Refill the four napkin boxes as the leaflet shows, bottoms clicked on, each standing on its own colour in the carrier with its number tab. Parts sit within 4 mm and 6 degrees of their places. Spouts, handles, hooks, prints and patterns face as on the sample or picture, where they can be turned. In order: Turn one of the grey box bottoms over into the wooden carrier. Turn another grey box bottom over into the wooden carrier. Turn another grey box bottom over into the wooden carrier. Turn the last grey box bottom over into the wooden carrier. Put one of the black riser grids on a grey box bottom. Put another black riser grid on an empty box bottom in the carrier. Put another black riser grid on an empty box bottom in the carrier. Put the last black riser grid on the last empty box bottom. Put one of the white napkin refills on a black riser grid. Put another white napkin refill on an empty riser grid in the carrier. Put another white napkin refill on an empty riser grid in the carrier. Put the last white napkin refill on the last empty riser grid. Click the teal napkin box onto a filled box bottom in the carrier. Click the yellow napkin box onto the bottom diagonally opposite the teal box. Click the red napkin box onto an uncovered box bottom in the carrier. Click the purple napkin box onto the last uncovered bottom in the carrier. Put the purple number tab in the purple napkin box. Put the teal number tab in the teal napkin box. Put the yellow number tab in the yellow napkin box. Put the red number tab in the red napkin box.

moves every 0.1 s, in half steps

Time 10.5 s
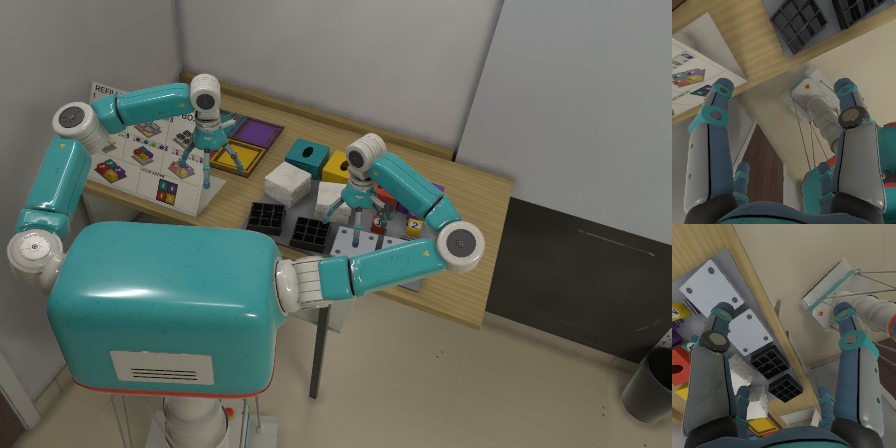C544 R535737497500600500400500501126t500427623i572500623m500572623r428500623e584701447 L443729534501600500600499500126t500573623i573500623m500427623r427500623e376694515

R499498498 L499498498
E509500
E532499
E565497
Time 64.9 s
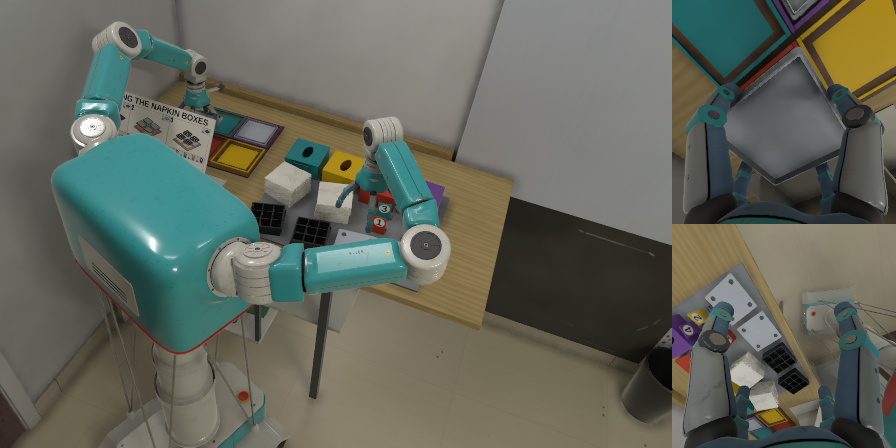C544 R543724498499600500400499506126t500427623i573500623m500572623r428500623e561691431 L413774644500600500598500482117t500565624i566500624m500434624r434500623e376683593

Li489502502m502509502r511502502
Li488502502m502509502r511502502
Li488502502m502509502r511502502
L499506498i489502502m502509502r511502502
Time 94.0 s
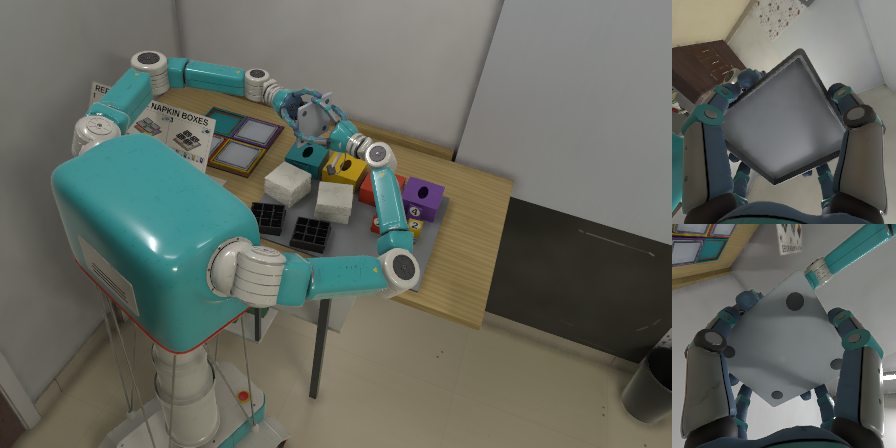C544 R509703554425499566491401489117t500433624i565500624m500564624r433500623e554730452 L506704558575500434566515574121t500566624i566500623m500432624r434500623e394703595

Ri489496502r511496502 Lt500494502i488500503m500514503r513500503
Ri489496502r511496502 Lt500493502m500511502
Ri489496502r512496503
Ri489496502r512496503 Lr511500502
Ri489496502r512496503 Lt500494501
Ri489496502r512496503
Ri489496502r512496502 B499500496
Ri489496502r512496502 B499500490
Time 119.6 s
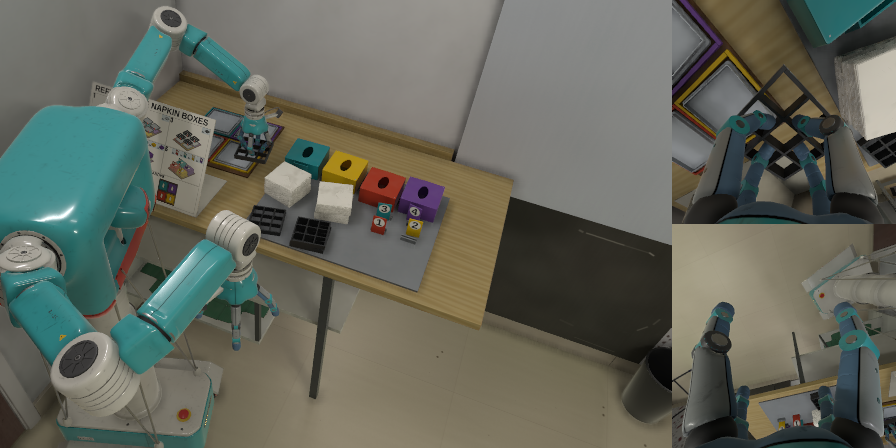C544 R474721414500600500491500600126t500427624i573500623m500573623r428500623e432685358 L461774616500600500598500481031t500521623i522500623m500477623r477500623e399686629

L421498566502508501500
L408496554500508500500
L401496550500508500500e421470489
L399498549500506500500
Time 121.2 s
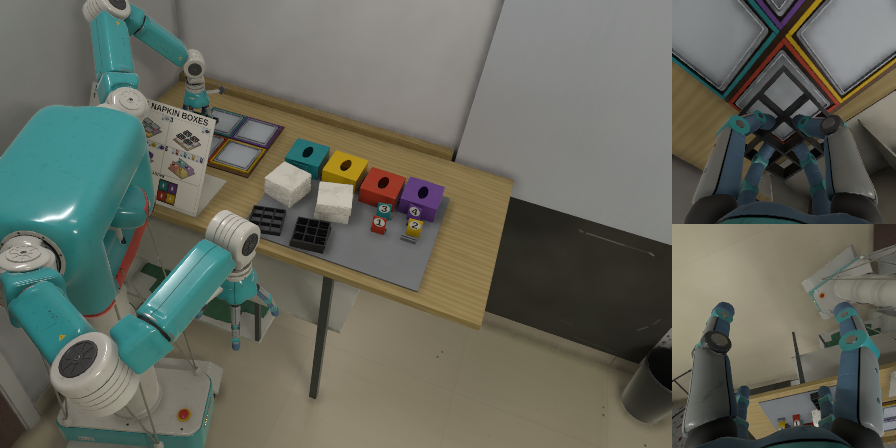C544 R474721414500600500491500600126t500427624i573500623m500573623r428500623e432685358 L413774644499600500595501468031t500521623i522500623m500477623r477500623e364672620

L500498500m499509497
Lm499509497
Lm499509497r509500497
Li493500497m499509496
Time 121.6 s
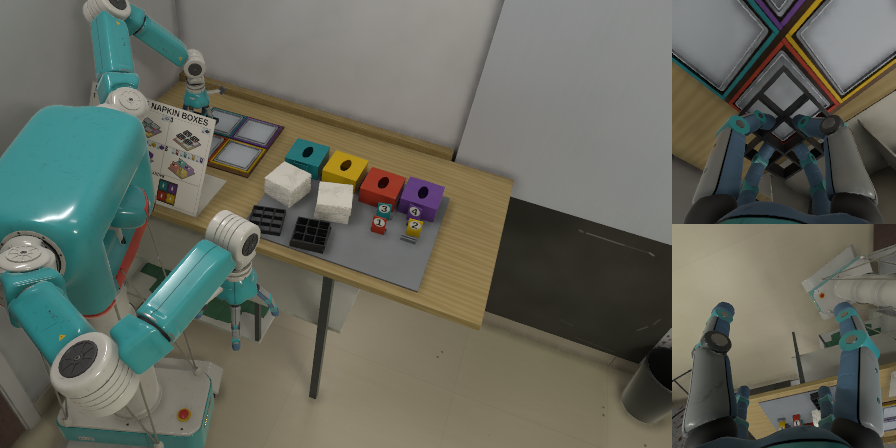C544 R474721414500600500491500600126t500427624i573500623m500573623r428500623e432685358 L413774644499600500595501468031t500521623i522500623m500477623r477500623e364672621

Lm499509496
L500500500m499509497
L499512502m499509497
L499526504499500497500m498509497
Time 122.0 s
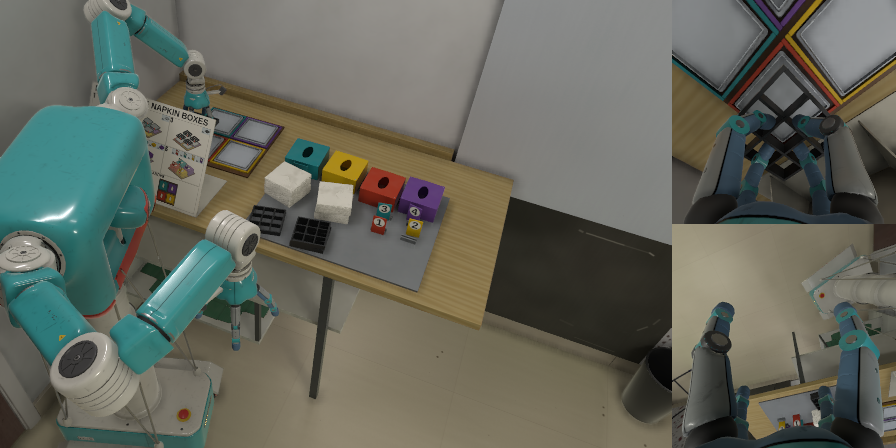C544 R474721414500600500491500600126t500427624i573500623m500573623r428500623e432685358 L413775644499600500595501468031t500521623i522500623m500477623r477500623e365673621

L500546504m498509497
L500562504m498509497
L499562502m498509497
L497550501m498509497
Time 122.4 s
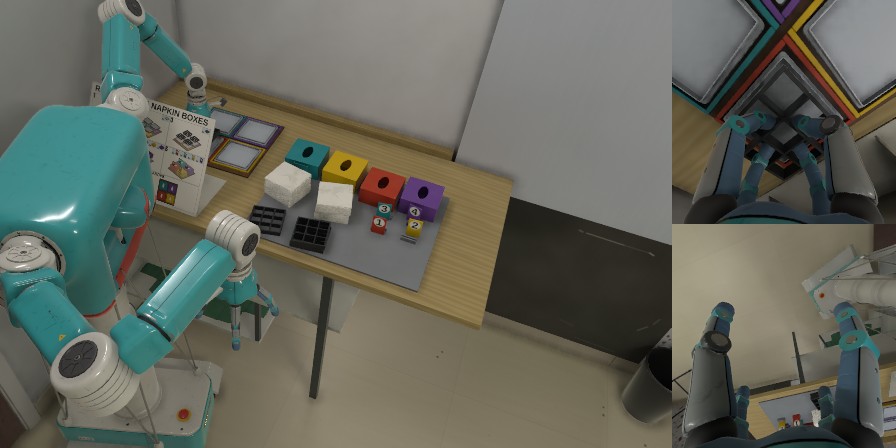C544 R474721414500600500491500600126t500427624i573500623m500573623r428500623e432685358 L413788645500600499595499468031t500521623i522500623m500477623r477500623e373677625

L498532499m498509497
L498516499m498509497
Lm498509497
Lm498509497
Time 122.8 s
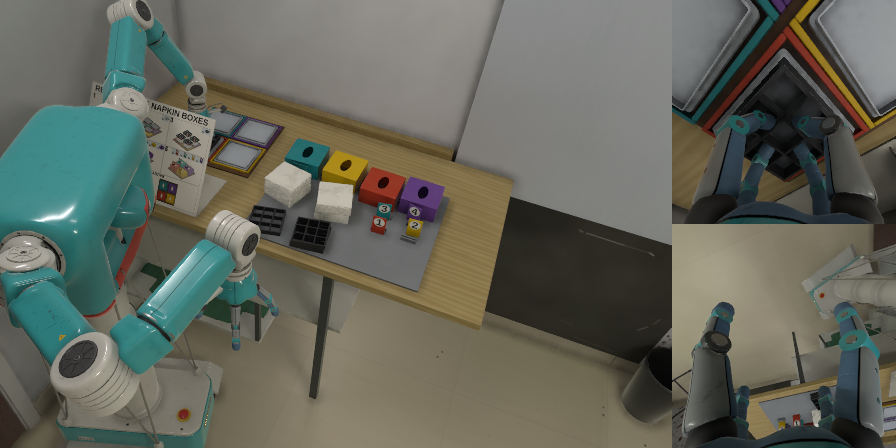C544 R474721414500600500491500600126t500427624i573500623m500573623r428500623e432685358 L413793645500600500595499468031t500521623i522500623m500477623r477500623e377679627

Lm498509497
Li493500498m498509497
L500498500498500499500t500495498i495500498m499507498r507500497
Lt500498499i498500499m500502499r502500499
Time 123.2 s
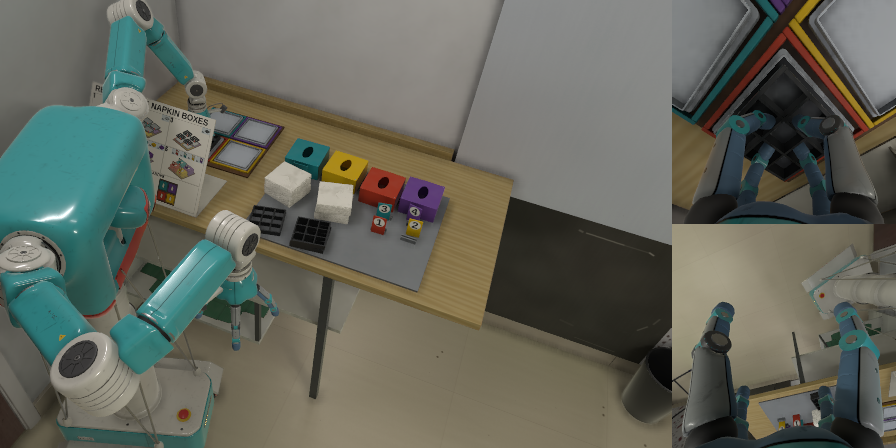C544 R474721414500600500491500600126t500427624i573500623m500573623r428500623e432685358 L413793644501600499595499468032t500521623i522500623m500477623r477500623e377679626

Lt500501500i501500500m500499500r499500500
Lt500502500i502500500m500498500r498500500
Lt500503500i503500500m500497500r497500500
Lt500504500i504500500m500496500r496500500
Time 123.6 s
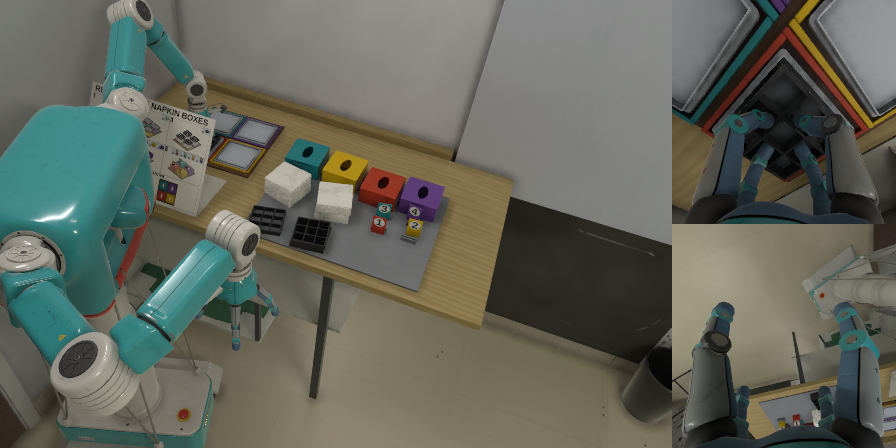C544 R474721414500600500491500600126t500427624i573500623m500573623r428500623e432685358 L413793644501600499595499468036t500524624i524500623m500474623r475500623e377679627

Lt500507500i506500500m500495500r495500500
Lm500497500r497500500
Lr498500500
Lt500501500
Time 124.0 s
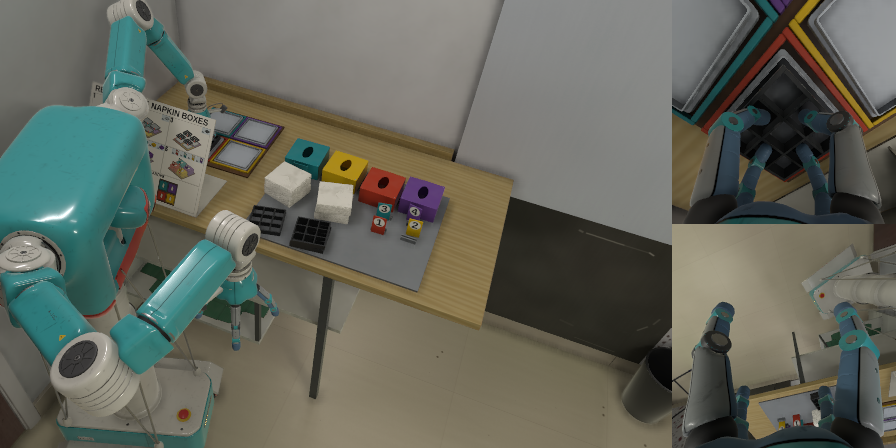C544 R474721414500600500491500600126t500427624i573500623m500573623r428500623e432685358 L413793644501600499595499468047t500530624i529500623m500470623r470500623e377679627

L500496500
L499486502
L498470499
L499446497e458484486
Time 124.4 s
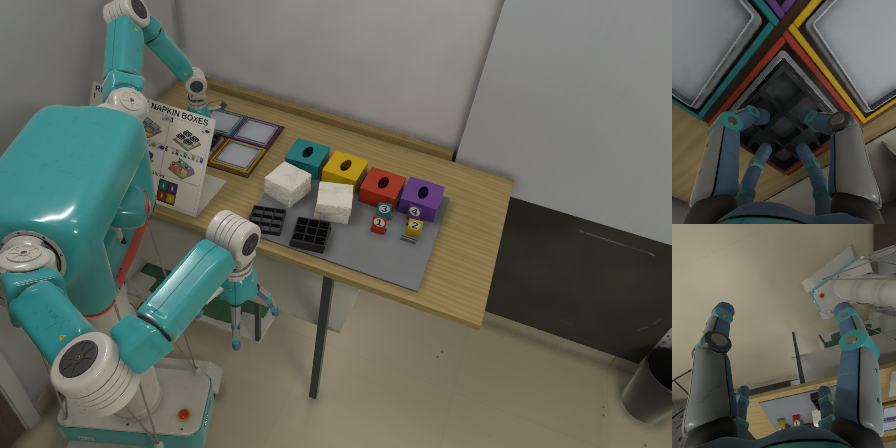C544 R474721414500600500491500600126t500427624i573500623m500573623r428500623e432685358 L413788644501600499595499468047t500530624i530500623m500470623r470500623e375678626

L506430496
L523432485
L542446469
L565468454500498500500
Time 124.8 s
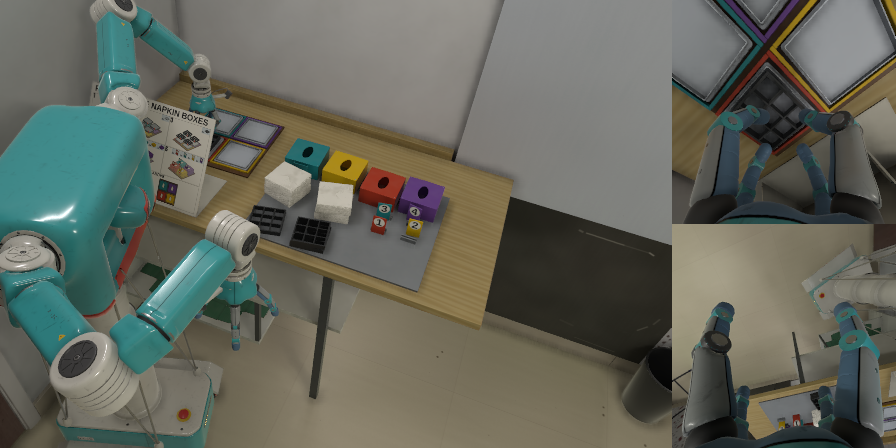C544 R474721414500600500491500600126t500427624i573500623m500573623r428500623e432685358 L420775640501600499595499469047t500530624i530500623m500470623r470500623e368674623

L580488443500496500500
L585496436500496500500
L586498433500496500500
L585498430
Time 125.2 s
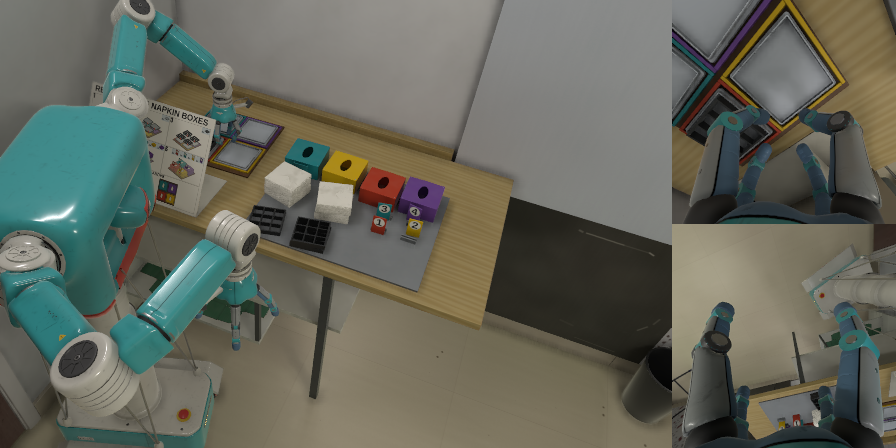C544 R474721414500600500491500600126t500427624i573500623m500573623r428500623e432685358 L439775625501600499596499471047t500530624i530500623m500470623r470500623e379677626

L582496427500498500500
L578496425500496500500
L575498424500496500500
L570498420500496500500
